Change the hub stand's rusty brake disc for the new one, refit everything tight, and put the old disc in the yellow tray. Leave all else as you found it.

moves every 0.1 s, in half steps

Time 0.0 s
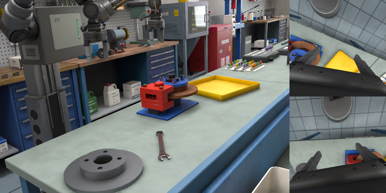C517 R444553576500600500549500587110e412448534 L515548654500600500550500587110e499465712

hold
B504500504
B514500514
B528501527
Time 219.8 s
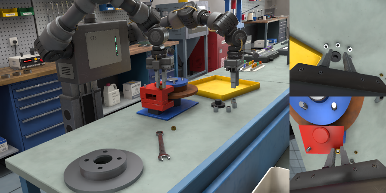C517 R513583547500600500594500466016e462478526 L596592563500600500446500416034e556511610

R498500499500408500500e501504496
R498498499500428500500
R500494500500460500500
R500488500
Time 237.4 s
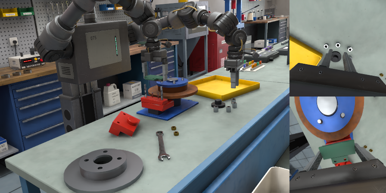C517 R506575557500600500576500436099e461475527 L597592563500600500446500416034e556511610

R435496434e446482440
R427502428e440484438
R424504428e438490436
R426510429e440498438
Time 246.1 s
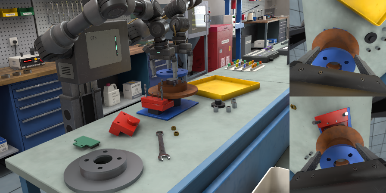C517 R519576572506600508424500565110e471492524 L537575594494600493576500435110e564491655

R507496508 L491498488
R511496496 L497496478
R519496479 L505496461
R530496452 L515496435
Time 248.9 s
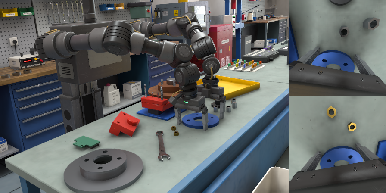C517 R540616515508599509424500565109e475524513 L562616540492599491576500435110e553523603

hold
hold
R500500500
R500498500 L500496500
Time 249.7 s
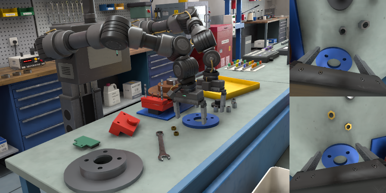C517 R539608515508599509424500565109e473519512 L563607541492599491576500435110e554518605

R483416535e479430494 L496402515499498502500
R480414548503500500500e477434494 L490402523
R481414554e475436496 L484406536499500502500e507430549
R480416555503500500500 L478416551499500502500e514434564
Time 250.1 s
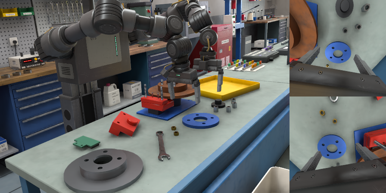C517 R535589526509599510424500565109e469505510 L560586547492599489576499435110e555503613

R478422557 L471432566e521448577
R477430558501500498500 L466448580500500503500e525460585
R475454564501498498500 L462470587499500504500e528476591
R472476575 L460488593e529490593
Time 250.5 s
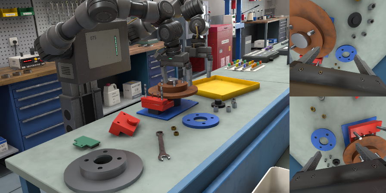C517 R529577539510599511424501565109e464495511 L552576565490599488576500435110e560494631

R469492585503500500500 L459498595499500502500e525498588
R466496593 L459502595e522500588
R463500593503498500500 L460502593500500503500e517502585
R464504591 L460506590500498503500e512504578
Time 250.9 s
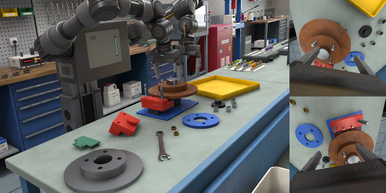C517 R522576559511599512423500564109e465493514 L543576585490599487577499436110e565494650

R472518577 L465518574
R482534559501500498500 L473534550500500503500
R490556538 L481554528
R498568519 L488566509
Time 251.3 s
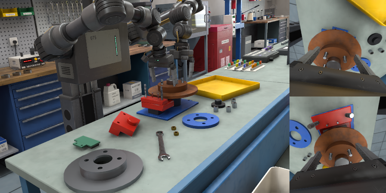C517 R518585571511599513423501564109e470497517 L538585595489598487577500436110e567498659

R501560508 L493558499
R502540504 L494542498
R500522503 L496524499
R500512503 L497512500
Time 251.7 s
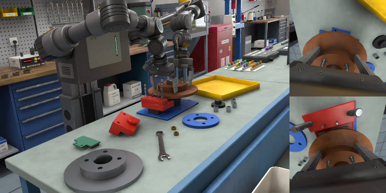C517 R518593572511599513423500564109e473504518 L537593594489598487577500436110e569505656

R500506503 L498506499
R500504500
hold
L500500500
hold
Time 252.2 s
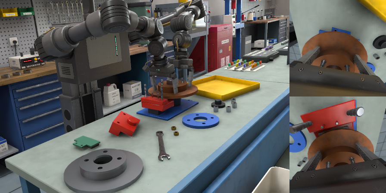C517 R519594572511598513423500564109e474505518 L537594594489598487577500436110e570506656

hold
R502500501 L497500498
R505500504 L495500493
R507500508 L492500491
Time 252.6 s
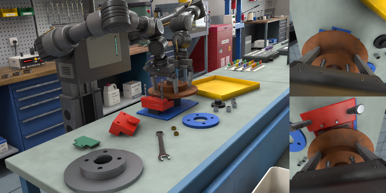C517 R519594572511598513423500564109e474505518 L536594593489598487577500436110e570506655

R509500512 L490500490
R510500513e506494515 L489500489e497492485
R512498517 L485500483
R514498518 L483500479
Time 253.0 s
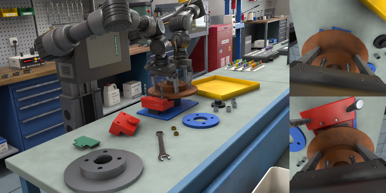C517 R520594573509599511423500564110e475504521 L536594593491599489577500436110e569504652

R517498521 L482498478
R517494521 L482494478
R517488521 L482488478
R517480521508500493500 L482480478
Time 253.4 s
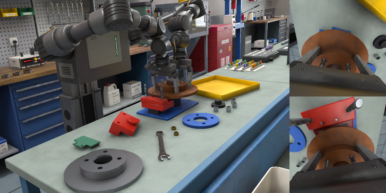C517 R520594573508599509423500564110e476504523 L536594593492599491577500436110e568503650

R517472521 L482472478
R516460522 L480462480
R514450521 L480452480
R514444521 L479446478
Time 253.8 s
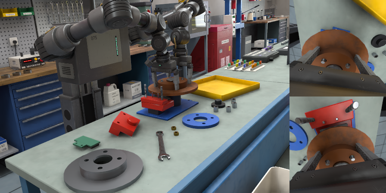C517 R520589573507599509423500564110e475501523 L536589593491599491577501437110e568500651

R514440521 L479444478
R514434521 L480438480
R514428524 L480432480
R514424524 L479428481e486464525
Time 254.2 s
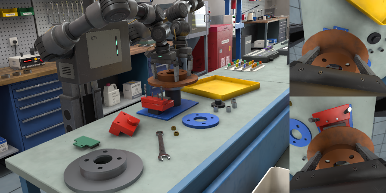C517 R520579572507599509423499564110e472495524 L537579593491599492577502437110e565494653

R513428523 L479430481e484464523
R513440523 L479442481
R513454523 L480458480
R516462522 L480466480
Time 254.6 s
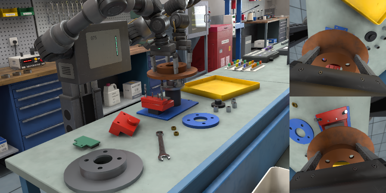C517 R520571572507599509423500564110e470489525 L536571593491599492577501437110e563488656

R516466522 L482470481
R514468524 L479472481
R513470523 L479474481
R513474523 L478478480
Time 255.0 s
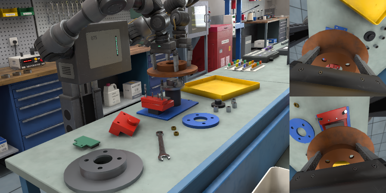C517 R520569573507599509423500564110e469488526 L536568593491599492577501437110e562487657

R513476523 L479480478
hold
L480482480
hold
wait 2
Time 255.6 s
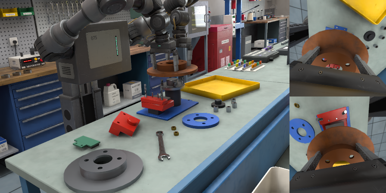C517 R520568572507599509423500564110e469488526 L537568593491599492577501437110e562487657

B500500502
B500500504
B500500507
B501500509
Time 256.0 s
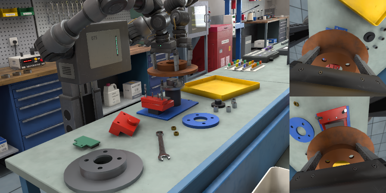C517 R521569574507599509422500563110e470488526 L537568594492599492578501438110e561487658

B501500511
B500500512
B500500513
B501500515
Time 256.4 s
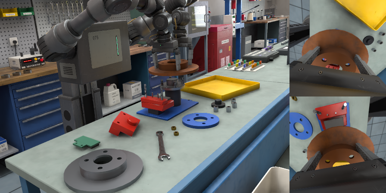C517 R523569577506599509420500560110e474488528 L538568598492599491580501441110e560487663

B501500516
B501500516
B501500517
B501500517
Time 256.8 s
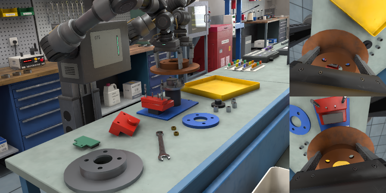C517 R525569582506599509417500556110e479488530 L540568604492599491583501445110e558487669

B500500517
B500500517
B501500517
B501500515
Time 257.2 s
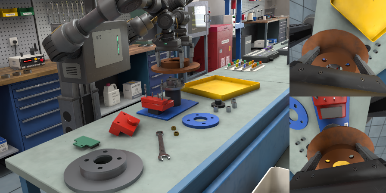C517 R527568587505599510414500552110e484488533 L540568610493599490586501449110e556487676

B501500514
B500500513
B500500511
B500500509
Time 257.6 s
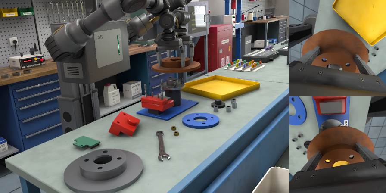C517 R529569591505599510412500548110e487488535 L541568614493599490588501452110e554487681

B501500507
B501500505
B500500503
hold
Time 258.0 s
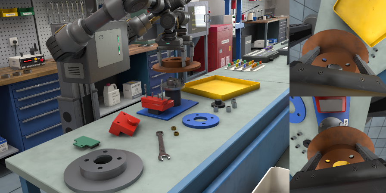C517 R529569592505599510412500547110e489488536 L542568615493599490589501454110e553487683

B500500502
B500500503
B500500505
B501500508
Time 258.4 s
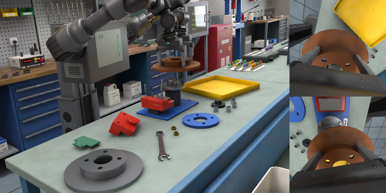C517 R529569593505599510411500546110e490488537 L541568617493599490589501454110e553487684

B501500510
B500500512
B500500513
B501500514
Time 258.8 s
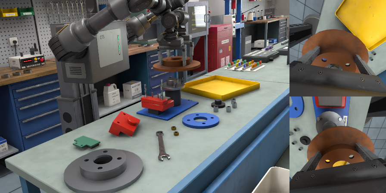C517 R531569597504599510410500543110e493488539 L542568621494599490591501458110e551487688

B501500515
B501500516
B501500517
B501500518
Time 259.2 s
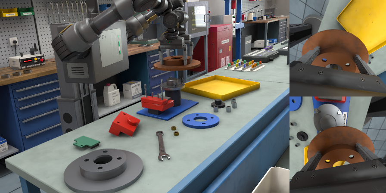C517 R532569602504599510408500538110e497488542 L542568626494599490593501462110e548487694

B500500517
B500500517
B501500516
B501500516
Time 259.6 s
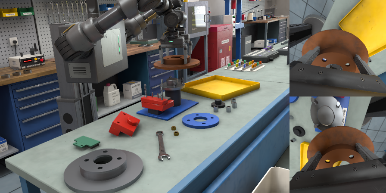C517 R533568608503599510406500534110e501488546 L542568632495599489594501467110e544487700

B501500514
B500500513
L487482475 B500500511
B500500510
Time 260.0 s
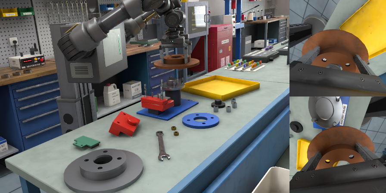C517 R534569612503599511405500530110e504488549 L542568637495599489596501471110e541487705

B501500508
B501500506
B500500504
hold
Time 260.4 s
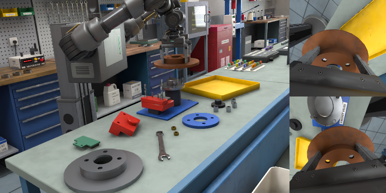C517 R534569614503599511404500528110e506488550 L542568639495599489596501472110e539487707

B500500501
B500500502
B500500505
B501500507
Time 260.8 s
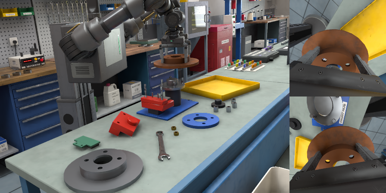C517 R534569614503599511404500527110e507488551 L541568640496599489596501473110e539487708

B501500509
B500500511
B500500513
B501500515
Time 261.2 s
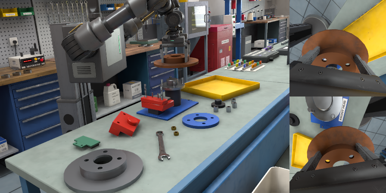C517 R535569618502599511403500524110e509488554 L541568644496599489597501477110e536487712

B501500515
B501500516
B501500517
B501500517
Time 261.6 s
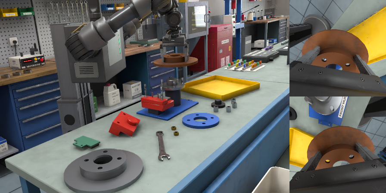C517 R535569624502599511402500519110e513488558 L540568649496599489598501482110e532487717

B500500517
B500500517
B501500516
B501500515
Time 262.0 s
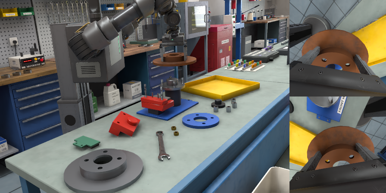C517 R535568629501599511401500514110e516488562 L539568655497599488599501486110e527487722

B501500515
B500500514
B500500512
B500500510
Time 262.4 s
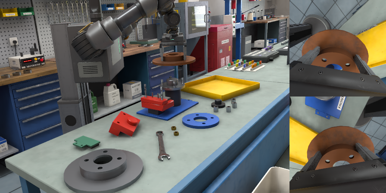C517 R535569633501599511401500510110e519488566 L537568659498599488600501490110e523487726

B501500508
B501500506
B500500504
hold
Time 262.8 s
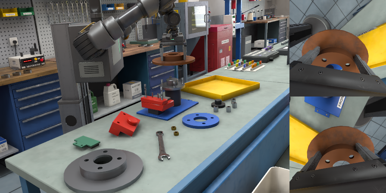C517 R535569635501599511400500509110e520488568 L537568661498599488600501492110e521487728

B500500501
B500500502
B500500505
B501500507
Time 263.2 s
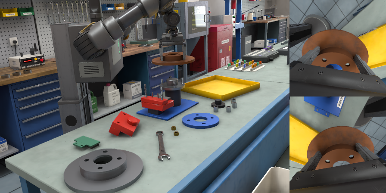C517 R535569636501599511400500508110e520488568 L537568662498599488600501493110e520487729

B501500509
B500500511
B500500513
B501500514
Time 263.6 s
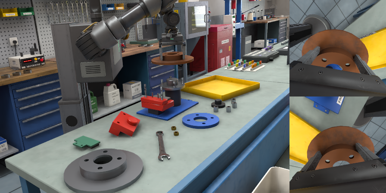C517 R534569640500599511400500504110e522488571 L535568666498599488600501496110e517487732

B501500515
B501500516
B501500517
B501500517
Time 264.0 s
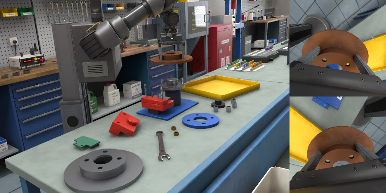C517 R534569645500599511400500499110e525488576 L534568671499599488600501501110e512487736

B500500517
B500500517
B501500516
B501500515
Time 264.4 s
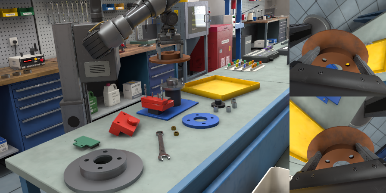C517 R533568650499599511400500494110e527488581 L531568676499599488600501506110e507487740

B501500515
B500500514
B500500512
B500500510
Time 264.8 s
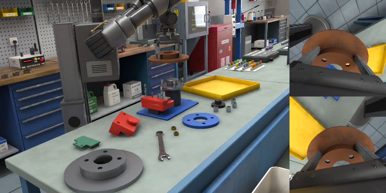C517 R532569655499599511400500490110e529488585 L529568681500599488599501510110e502487743

B501500508
B501500506
B500500504
hold
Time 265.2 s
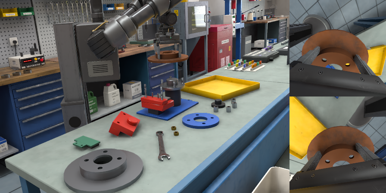C517 R531569656498599511401500489110e530488587 L528568682500599488599501512110e500487745

B500500506
B501500516
B501500521
B501500514
